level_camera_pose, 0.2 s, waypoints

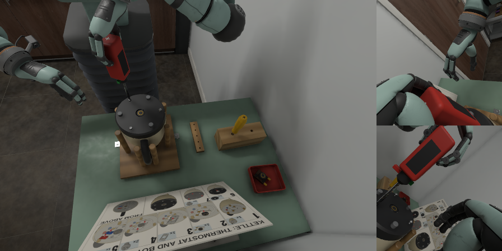R -261 387 289, 38 91 -17, 83 -42 -37, 42, tips 13 12 105, 18 67 105, 4 66 105. L -158 301 359, 0 100 2, 38 -2 93, 36, tips 11 -12 104, 19 -61 105, 3 -60 105. Base. Camera 693, 7 87 50, 100 -8 0
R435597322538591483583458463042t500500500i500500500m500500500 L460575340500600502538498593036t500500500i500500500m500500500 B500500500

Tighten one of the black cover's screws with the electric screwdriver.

L461575340500600502525498597020t493464487i498523492m501509497
